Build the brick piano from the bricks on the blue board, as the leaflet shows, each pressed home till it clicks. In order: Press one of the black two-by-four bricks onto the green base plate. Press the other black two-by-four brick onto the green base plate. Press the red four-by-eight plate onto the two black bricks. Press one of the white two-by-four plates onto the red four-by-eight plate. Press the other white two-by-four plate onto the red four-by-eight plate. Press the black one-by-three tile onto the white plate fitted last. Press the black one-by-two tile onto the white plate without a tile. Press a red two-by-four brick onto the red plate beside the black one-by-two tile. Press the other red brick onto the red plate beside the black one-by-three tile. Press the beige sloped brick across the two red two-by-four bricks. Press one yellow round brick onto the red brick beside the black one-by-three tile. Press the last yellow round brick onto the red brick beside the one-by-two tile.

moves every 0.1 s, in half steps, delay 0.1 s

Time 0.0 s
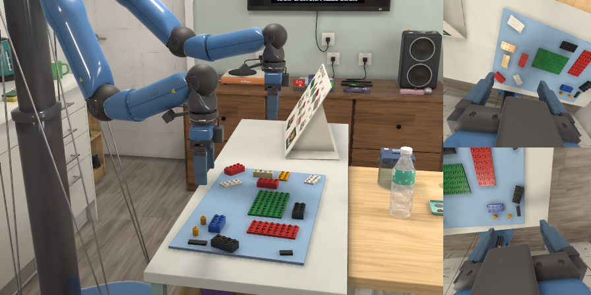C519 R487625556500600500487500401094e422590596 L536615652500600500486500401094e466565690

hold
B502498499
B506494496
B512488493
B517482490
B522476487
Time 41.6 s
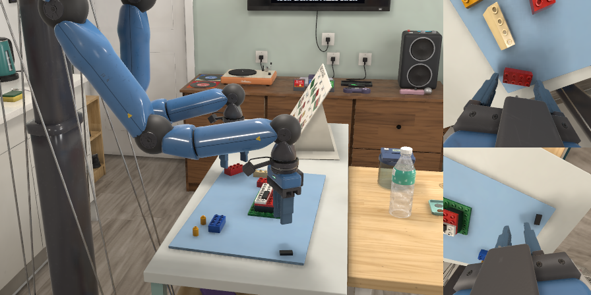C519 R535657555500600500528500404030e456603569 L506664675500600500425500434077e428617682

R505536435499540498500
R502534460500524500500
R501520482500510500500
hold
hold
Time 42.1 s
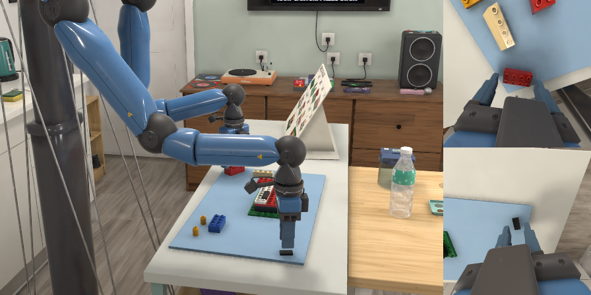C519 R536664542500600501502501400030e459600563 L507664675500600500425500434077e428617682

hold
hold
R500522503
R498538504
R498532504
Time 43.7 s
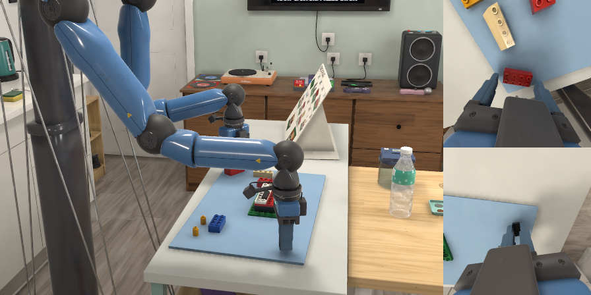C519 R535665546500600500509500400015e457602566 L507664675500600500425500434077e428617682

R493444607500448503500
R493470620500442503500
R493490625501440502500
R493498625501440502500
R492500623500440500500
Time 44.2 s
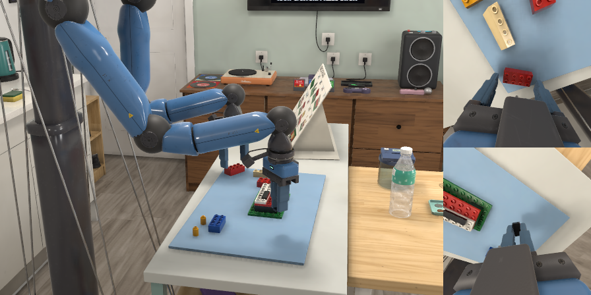C519 R534655574500600499552500414015e454605576 L506665675500600500425500434077e428617682

R492500623502440499500
R494500622502442499500
R494500619500444500500
R493502602501450502500
R496504579503460500500
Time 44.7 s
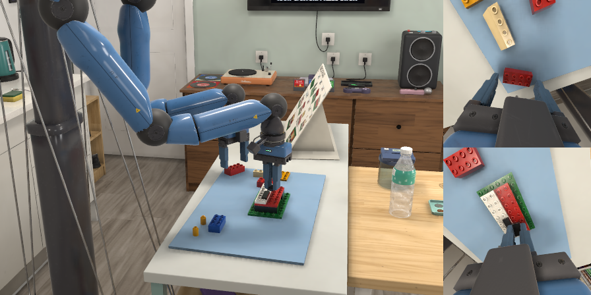C519 R532655607500600499590499456015e454604589 L506664675500600500425500434077e428617682

R497516548502476499500
R499524518
R500518503500498500500
hold
hold
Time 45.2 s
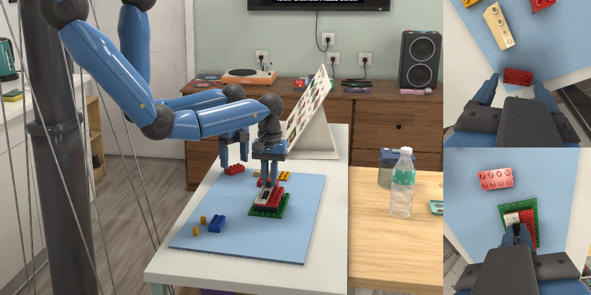C519 R531659619500600500597500475015e455602594 L506664675500600500425500434077e428617682

hold
R500502500
R500504500
R500504500
R499504498
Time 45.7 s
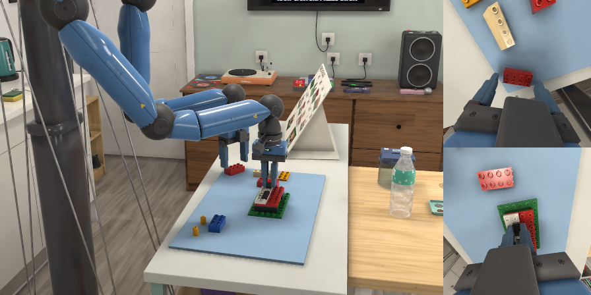C519 R531660619500600499597500475015e456602594 L506665675500600500425500434077e428617682

R500506500
R500508500
R500510500
R500514500
R500512500
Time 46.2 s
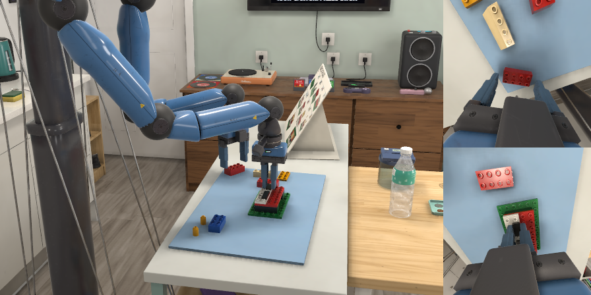C519 R531661619500600500597500475015e456602594 L506664675500600500425500434077e428617682

hold
hold
L502518499
R500510500500500500510 L503534498498498501500
R500506500500500500509 L502530499
R500500500 L503516500500500500474
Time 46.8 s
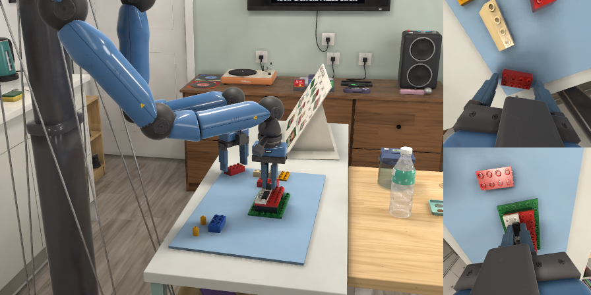C519 R531661619500600500597500475015e456602594 L506669674500600499425500434077e427617682

hold
hold
L499498498
hold
hold
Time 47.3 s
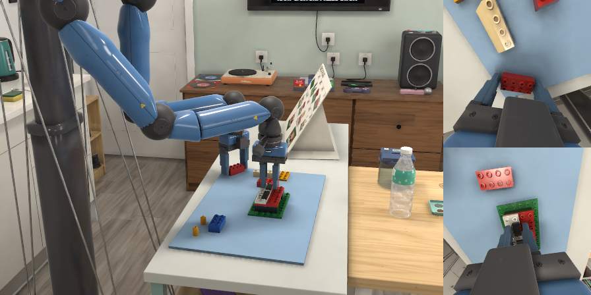C519 R531661619500600500597500475024e456602594 L507670674500600500425500434066e427617682

hold
hold
R500498500
R500492500
R496488501
R482490506
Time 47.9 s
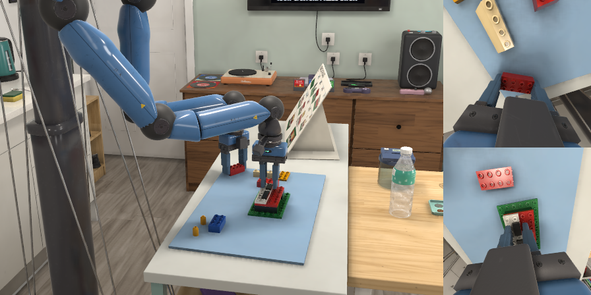C519 R531660619500600500597500475024e456602594 L507670674500600500425500434062e427617682

R470498511
R476512509
R491522502
R500516500
R499512498 L502498499
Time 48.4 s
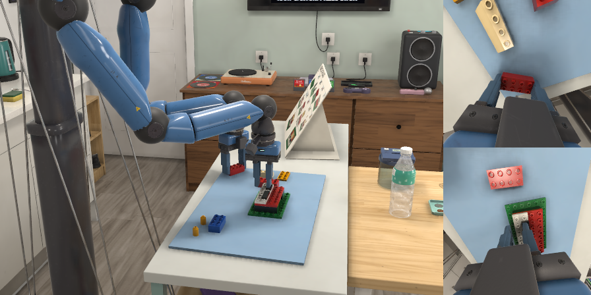C519 R527661620501600500597499475024e452604593 L506670674500600500425500434062e427617682

R499498498 L508482491501498502500
R498482497501502502500 L516462478500494500500
R489474489501512502500 L531438448500484500500
R474476477500526500506 L543426418500476500500
R460486465500542500500 L554444397498470501500
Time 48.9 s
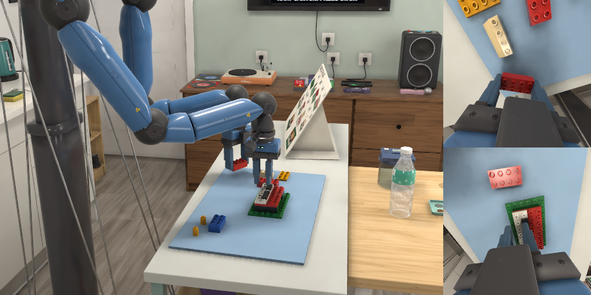C519 R526658620500600500596500471024e450605593 L510662669500600500429500429062e432618682

R449496454500554500500 L559472388498466501500
R443502450501558502500 L564490384498466501500
R443502450501560502500 L564498384498466501500
R443500450500562500500 L562500385499466498500
R442500449498562501500 L559500390499468498500
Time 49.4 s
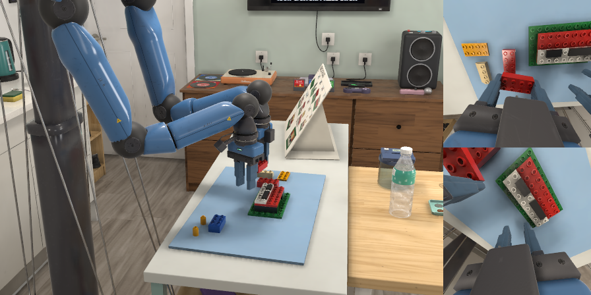C519 R512656608500600501570500429030e436613586 L526654639499600500454500411062e456615671

R441500450498562501500 L548504409497474500500
R441500450500560500500 L535512434497480500500
R441500450500560500500 L520524464499488498500
R442502452500560503500 L507532489
R445516452500560503500 L501522502
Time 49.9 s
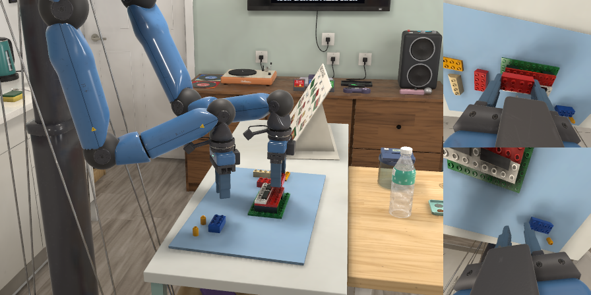C519 R496656593501600500519500402030e419617580 L538657617500600500474500403062e470608659

R450530455500554500500 L500508503
R463538468500540500500
R477536480498524501500
R490522490498512501500 L502500499
R498508497
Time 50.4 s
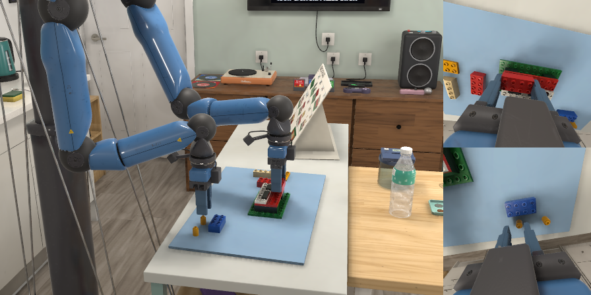C519 R484663583500600500476500403030e406618577 L538660618500600500474500403062e470608660

hold
hold
L496500501
L494502502
L496502501500498500500
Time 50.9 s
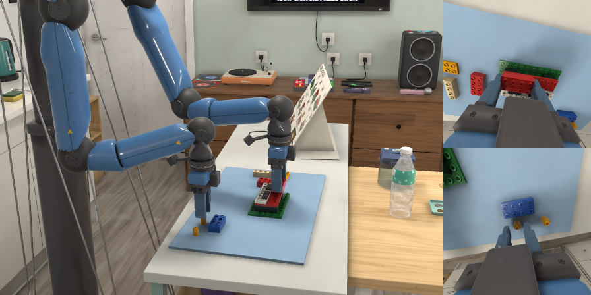C519 R484665583500600500474500403030e405618577 L538660618500600500474500403062e470608660

L498502501
L500504500
L500504500
L500506500
L500510500
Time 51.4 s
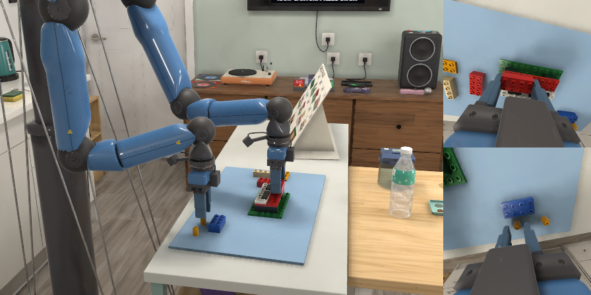C519 R484664583500600500474500403030e406618577 L537661618500600500475500403062e470608660

L500522500
L498532501
L498534501
R504502499 L498534501
hold
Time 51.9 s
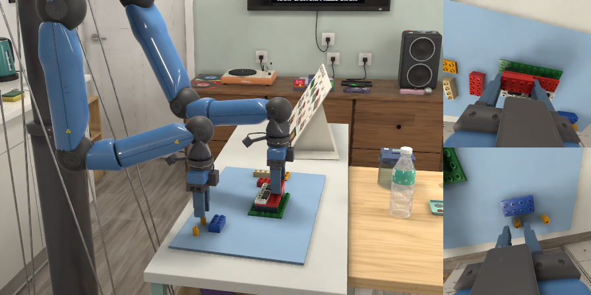C519 R483664583500600500474500403030e405618577 L537661618501600500475500403063e470608660

hold
L498516501
L498500501
L497496500
hold
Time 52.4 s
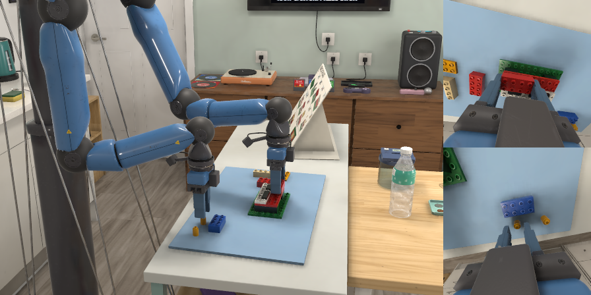C519 R484665583500600500474500403030e405618577 L537661618500600500475500403063e469608660

L496498501
L496500501
L498506501
L500510500
L500520500
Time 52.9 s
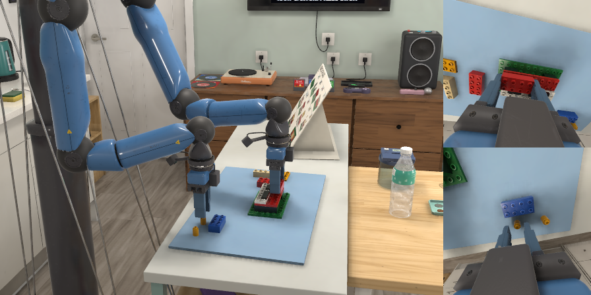C519 R484664583500600500474500403030e405618577 L537661618500600500475500403063e469608660

L500530500
L500530500
hold
hold
L501514502500500503510
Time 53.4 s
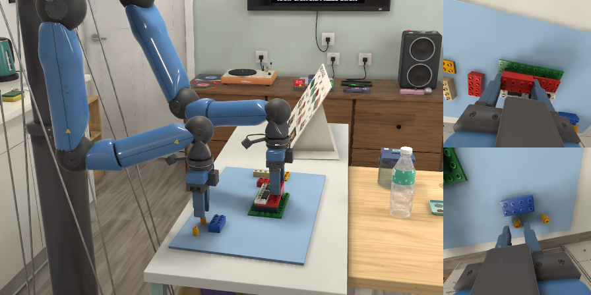C519 R483664583500600500474500403030e405618577 L537662618501600500475500403063e469608660

L501502502500500503509
L500500500
L500496500
L500482500
L498466501
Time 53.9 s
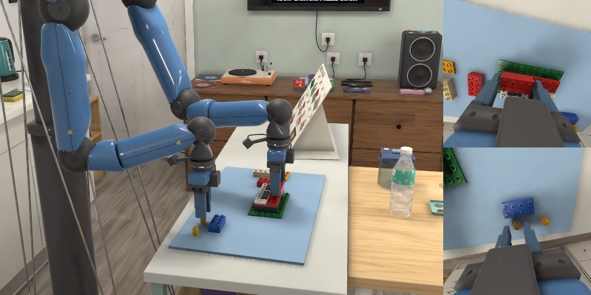C519 R484665583499600500474500403030e405618577 L537662618500600500475500403072e469609660

L498462507500502500500
L498466520
L493480549500504500500
L486494577500506500468
L481500596500506500500
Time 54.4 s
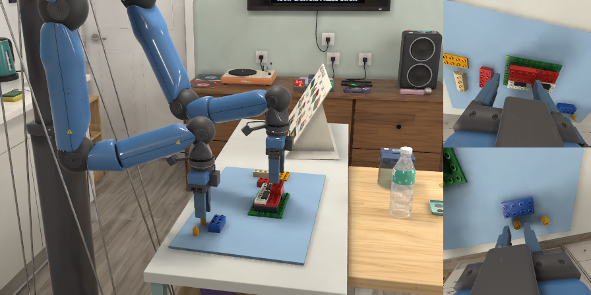C519 R484664583500600500474500403030e405618577 L536654623500600500473500404072e468610663

L481504599500506500500
L487524574500506500500
L492544545503504500500
L498546520
L499538506
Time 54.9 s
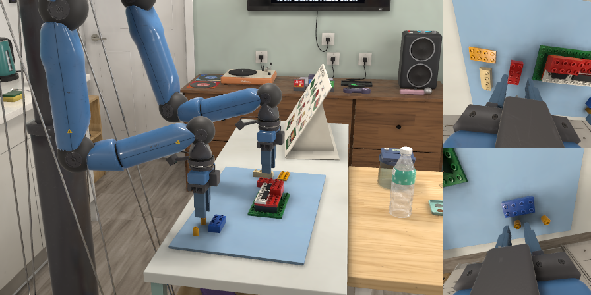C519 R484664583500600500474500403030e405618577 L532659644500600499468499405040e459614672

L500522500
hold
hold
hold
L500504500
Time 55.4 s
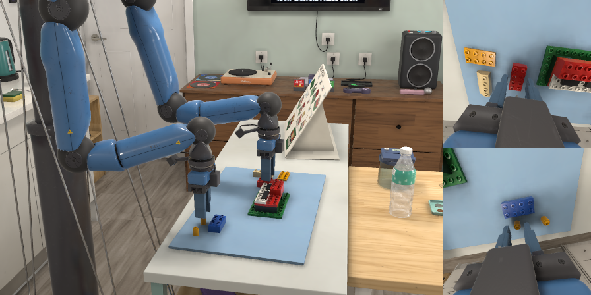C519 R484664583500600500474500403030e405618577 L532664645500600500468500405040e458614673

L502510499
L500512497
L499510498500500500474
hold
hold
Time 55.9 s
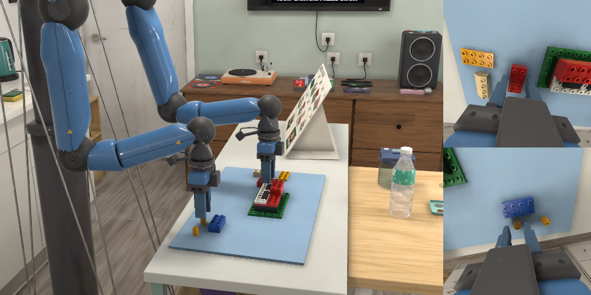C519 R484664583500600500474500403030e405618577 L532667645500600500468500405040e458615673

hold
hold
hold
L500496500
L500480497500502500500
L501460492500508500500
